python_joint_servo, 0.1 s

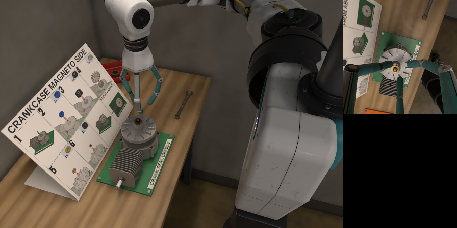R joints 72 66 -69 123 -95 97 69, 375 -237 202, 0 0 -100, -97 24 0, 36, tips 0 -24 200, 21 12 200, -21 12 200. Torso joints 433. Base. Camera 81 346 815, 23 -67 -71, -94 -33 0
arm.servo_j([1.254, 1.152, -1.212, 2.144, -1.651, 1.696, 1.203])
arm.gripper.move(0.036)
arm.move_thumb(0.000, -0.024, 0.200)
arm.move_index(0.021, 0.012, 0.200)
arm.move_middle(-0.021, 0.012, 0.200)
torso.move(0.433)
base.move(0.000, 0.000, 0.000)

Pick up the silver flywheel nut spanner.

arm.servo_j([1.242, 1.220, -1.204, 2.155, -1.642, 1.678, 0.731])
arm.move_index(0.022, 0.012, 0.200)
arm.move_middle(-0.022, 0.012, 0.200)
